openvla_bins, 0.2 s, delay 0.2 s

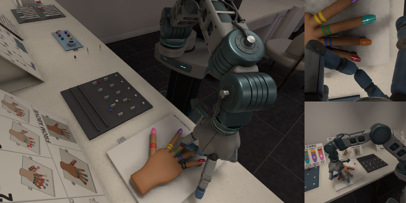R 148 161 500, -7 68 73, 95 26 -15, 2, tips 0 -10 128, 102 0 154, 0 11 128, -102 0 154. Base. Camera 510, 9 -71 -70

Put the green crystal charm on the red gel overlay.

128 128 128 128 128 128 0 128 128 128 128 128 128 128 128 128 128 128 128 128 128 128
